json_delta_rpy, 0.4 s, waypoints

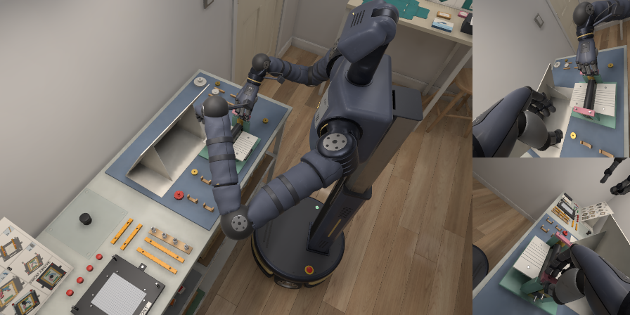R 387 -125 160, 1 4 -100, 25 97 4, 12, tips 15 35 123, 21 61 125, 4 63 125, -12 58 121, -28 58 110. L 461 121 342, 0 0 -100, -50 87 0, 34, tips 15 -23 125, 21 -72 125, 4 -71 126, -12 -72 122, -27 -74 109. Base. Camera 234 812 1194, 12 -56 -82, -97 -25 4

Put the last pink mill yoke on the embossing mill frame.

{"right": {"position": {"x": -1.4, "y": -2.4, "z": -2.0}, "rotation": {"roll": 5.8, "pitch": -1.6, "yaw": 0.4}, "grip": 0.00, "thumb": {"thumb_x": 1.2, "thumb_y": 6.9, "thumb_z": -1.9}, "index": {"index_x": -0.5, "index_y": -6.0, "index_z": -2.0}, "middle": {"middle_x": 0.0, "middle_y": -4.8, "middle_z": -2.0}, "ring": {"ring_x": -0.8, "ring_y": 0.0, "ring_z": 0.5}, "little": {"little_x": 0.1, "little_y": -0.1, "little_z": 0.0}}, "left": {"position": {"x": 0.2, "y": -0.6, "z": 0.2}, "thumb": {"thumb_x": 0.1, "thumb_y": -0.3, "thumb_z": 0.0}, "middle": {"middle_x": 0.0, "middle_y": -0.6, "middle_z": 0.0}, "ring": {"ring_x": 0.0, "ring_y": 0.1, "ring_z": 0.0}, "little": {"little_x": 0.0, "little_y": 0.2, "little_z": 0.0}}, "base": {"forward": 0.0, "left": 0.0, "turn_left": -0.1}}
